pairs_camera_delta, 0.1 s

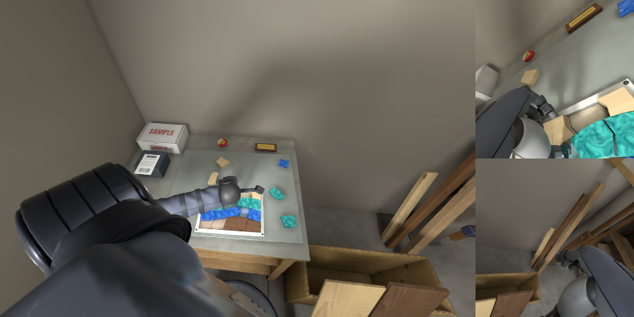R 559 173 244, 0 64 77, 64 -59 49, 96, tips 15 -12 123, 21 106 124, 4 106 125, -13 107 122, -28 104 102. L -21 153 788, 0 64 77, 9 77 -64, 26, tips 16 -18 125, 16 -73 125, 6 -45 63, -10 -43 56, -22 -42 51. Head 40 50. Camera 736, 0 -64 -77

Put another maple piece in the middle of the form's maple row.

R: position x=+0 y=+0 z=+0 | L: position x=+0 y=+0 z=+1 rotation rx=-0.1 ry=+0.0 rz=+0.0 grip=+4 thumb thumb_x=+0 thumb_y=+1 thumb_z=+0 index index_x=+0 index_y=-4 index_z=+0 middle middle_x=+0 middle_y=+0 middle_z=+0 ring ring_x=+0 ring_y=+0 ring_z=+0 little little_x=+1 little_y=+0 little_z=+0
